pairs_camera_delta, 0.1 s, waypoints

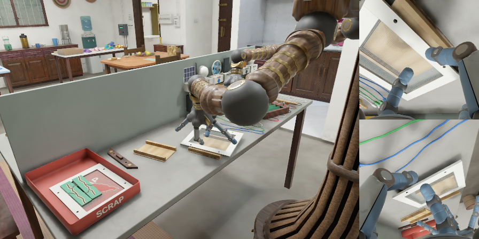R 295 -73 1355, -12 99 3, -25 0 -97, 13, tips 0 -16 179, 146 0 158, 0 16 179, -146 0 158. L 116 86 1129, 16 80 58, -48 58 -66, 36, tips 0 28 179, 146 0 157, 0 -28 178, -145 0 159. Base. Camera 1397, -3 -92 -39

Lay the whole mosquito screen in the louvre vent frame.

R: position x=-55 y=+31 z=-58 rotation rx=-4.0 ry=+11.2 rz=+4.4 grip=+1 thumb thumb_x=+0 thumb_y=+0 thumb_z=+0 index index_x=-1 index_y=+0 index_z=+1 middle middle_x=+0 middle_y=+0 middle_z=+0 ring ring_x=+1 ring_y=+0 ring_z=+0 | L: position x=+1 y=+0 z=+0 rotation rx=+0.4 ry=+0.0 rz=+0.1 grip=-1 thumb thumb_x=+0 thumb_y=+0 thumb_z=+0 index index_x=-1 index_y=+0 index_z=+2 middle middle_x=+0 middle_y=+0 middle_z=+0 ring ring_x=-1 ring_y=+0 ring_z=-1 | base forward=+0 left=+0 turn_left=+0.0
